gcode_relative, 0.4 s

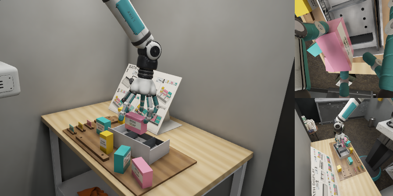R 546 -197 166, -18 0 -98, 32 -95 -6, 81, tips 0 -50 146, 96 -31 142, 26 35 146, -29 42 147, -89 -29 145. Base. Camera -63 -767 518, 72 62 -32, 67 -74 4

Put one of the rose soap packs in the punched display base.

G91 G1 X-0.1 Y-0.9 Z-13.5 A0.0 B0.0 C0.0 S65.9
